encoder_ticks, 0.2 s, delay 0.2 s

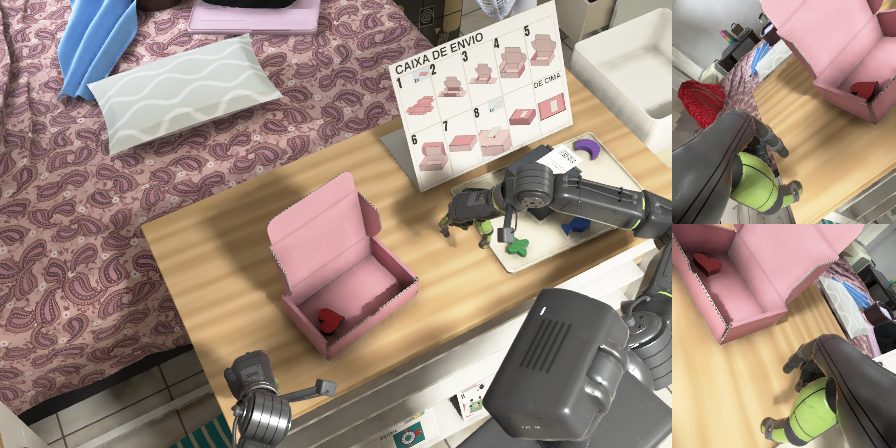R joints 48 68 -39 121 73 -72 16, 444 -263 107, 0 -1 -100, 87 48 0, 38, tips 15 10 125, 14 83 125, 6 43 74, -10 40 66, -21 39 59. L joints 44 66 -32 133 59 -76 37, 431 230 134, 13 -5 -99, -94 31 -14, 18, tips 15 -24 124, 15 -70 126, 7 -43 74, -10 -40 66, -21 -40 59. Torso joints 335. Base. Camera -99 410 1347, 48 -33 -81, -62 -78 -5
2598,2824,1610,3423,2881,1230,2229,38,15,10,125,14,83,125,6,43,74,-10,40,66,-21,39,59,2546,2797,1686,3563,2724,1183,2473,18,15,-24,124,15,-70,126,7,-43,74,-10,-40,66,-21,-40,59,335,0,0,2048

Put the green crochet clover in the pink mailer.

2448,3084,1645,3357,3165,1443,1903,38,15,9,125,14,84,125,6,44,73,-10,40,66,-22,39,59,2546,2796,1686,3563,2723,1182,2473,18,15,-24,124,15,-70,126,7,-44,74,-10,-41,66,-21,-40,58,335,0,0,2048
